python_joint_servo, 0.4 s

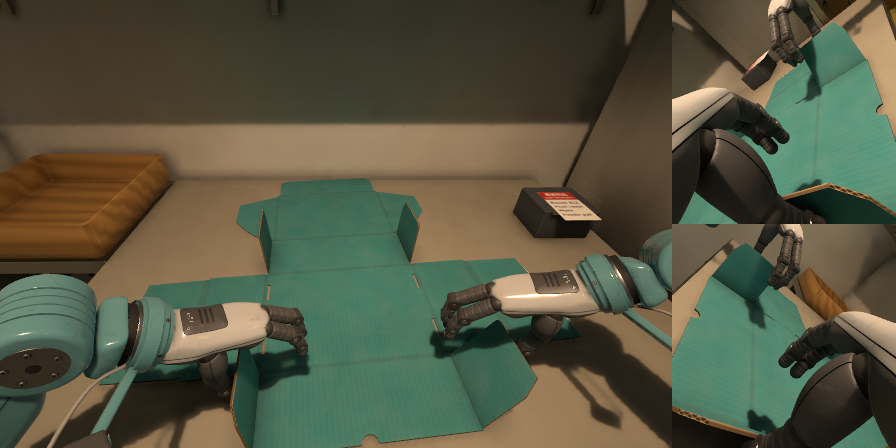R joints 34 45 -8 119 94 -83 -35, 434 -194 82, 7 28 -96, 23 93 28, 74, tips 15 2 124, 21 91 125, 4 91 125. L joints 35 34 -23 140 60 -80 2, 397 84 84, 14 -26 -96, -48 83 -29, 74, tips 15 -2 124, 21 -91 125, 4 -91 125. Torso joints 242. Base. Head 0 36. Camera 183 0 450, 81 0 -58, 0 -100 0
right.servo_j([0.593, 0.786, -0.139, 2.073, 1.633, -1.448, -0.613])
right.gripper.move(0.074)
right.move_thumb(0.015, 0.002, 0.124)
right.move_index(0.021, 0.091, 0.125)
right.move_middle(0.004, 0.091, 0.125)
left.servo_j([0.607, 0.602, -0.394, 2.450, 1.055, -1.397, 0.034])
left.gripper.move(0.074)
left.move_thumb(0.015, -0.002, 0.124)
left.move_index(0.021, -0.091, 0.125)
left.move_middle(0.004, -0.091, 0.125)
torso.move(0.242)
base.move(0.000, 0.000, 0.000)
head.move(-0.001, 0.622)

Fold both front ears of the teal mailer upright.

right.servo_j([0.554, 0.721, -0.202, 2.278, 1.328, -1.297, -0.248])
right.gripper.move(0.071)
right.move_thumb(0.015, 0.004, 0.124)
right.move_index(0.021, 0.091, 0.126)
right.move_middle(0.004, 0.090, 0.125)
left.servo_j([0.665, 0.403, -0.592, 2.463, 0.616, -1.492, 0.298])
left.gripper.move(0.073)
left.move_thumb(0.016, -0.003, 0.124)
left.move_index(0.021, -0.091, 0.126)
left.move_middle(0.004, -0.090, 0.125)
head.move(-0.001, 0.624)
